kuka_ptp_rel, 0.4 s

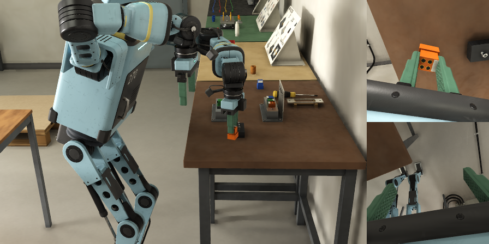R joints 2 127 29 121 123 -77 42, 380 -322 278, 0 0 -100, 0 -100 0, 110. L joints 107 -11 -96 61 90 -84 -122, 493 -118 81, 0 0 -100, 23 97 0, 27. Torso joints 457. Base. Camera 681 -1599 758, -22 89 -40, 97 23 -3

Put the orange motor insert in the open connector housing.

L: PTP_REL {A1 0.28, A2 0.04, A3 0.30, A4 0.16, A5 0.09, A6 -0.34, A7 0.09}
L: GRIP(0.2)
